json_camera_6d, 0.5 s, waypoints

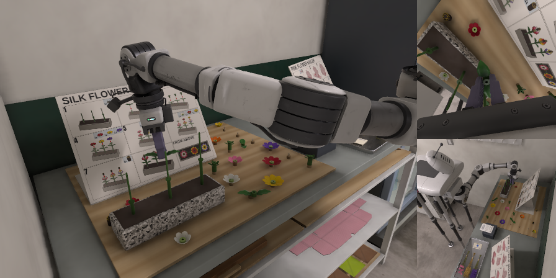R -116 32 666, 14 90 42, -16 -40 90, 14. Base. Camera 443, -4 -92 -40
{"arm": {"position": [-0.116, 0.032, 0.666], "rotation": [-0.978, 0.190, -0.089, -0.160, -0.397, 0.904], "gripper": 0.014}, "base": [0.000, 0.000, 0.000]}

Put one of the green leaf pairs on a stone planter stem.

{"arm": {"position": [-0.167, 0.044, 0.548], "rotation": [-0.801, 0.355, -0.481, -0.587, -0.311, 0.748], "gripper": 0.011}, "base": [0.000, 0.000, 0.000]}
